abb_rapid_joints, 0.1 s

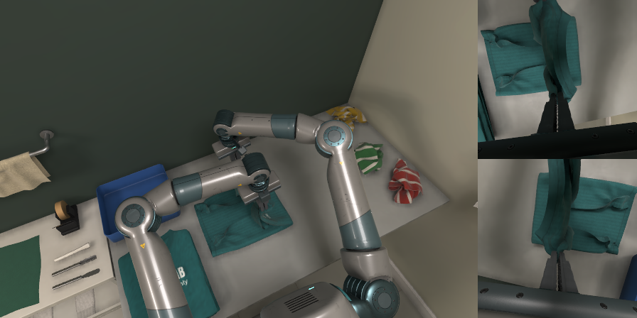R joints 119 18 -114 78 -65 90 -127, 675 -132 197, 0 -14 -99, 0 99 -14, 4. L joints 110 5 -85 100 -70 85 -83, 466 -134 208, 0 -13 -99, 0 -99 13, 4. Torso joints 590. Base. Camera 50 121 1119, 56 -23 -79, -43 -90 -4
T_ROB_R: MoveAbsJ [119.4,17.7,-114.1,77.6,-64.7,89.6,-127.3], vmax, fine, tool0;
T_ROB_R: g_MoveTo 4.4;
T_ROB_L: MoveAbsJ [110.3,4.6,-84.5,100.4,-70.3,85.3,-82.7], vmax, fine, tool0;
T_ROB_L: g_MoveTo 3.7;
Set_torso [590.0];
Set_base [0.0,0.0,0.0];

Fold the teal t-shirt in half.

T_ROB_R: MoveAbsJ [119.5,17.6,-114.2,77.6,-64.7,89.6,-127.3], vmax, fine, tool0;
T_ROB_R: g_MoveTo 0.0;
T_ROB_L: MoveAbsJ [110.2,4.7,-84.5,100.5,-70.3,85.2,-82.7], vmax, fine, tool0;
T_ROB_L: g_MoveTo 0.0;
